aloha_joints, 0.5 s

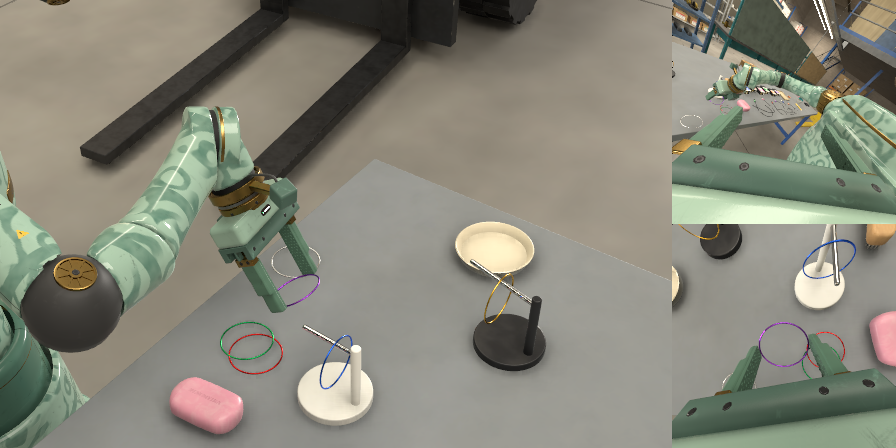R joints 71 55 -74 117 86 -121 -39, 497 -312 921, 35 -33 -87, -67 -75 1, 67. L joints 48 41 -25 121 -73 75 -42, 372 70 1172, -21 -98 -7, -91 17 38, 110. Torso joints 310. Camera 343 -1181 1746, 18 75 -64, 97 -24 -1
[0.830, 0.715, -0.429, 2.118, -1.277, 1.305, -0.737, 1.00, 1.246, 0.953, -1.294, 2.049, 1.510, -2.110, -0.679, 0.61, 0.310]

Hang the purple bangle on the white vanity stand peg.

[0.831, 0.715, -0.429, 2.119, -1.278, 1.305, -0.736, 1.00, 1.185, 1.025, -1.420, 2.256, 1.230, -2.348, -0.383, 0.58, 0.310]
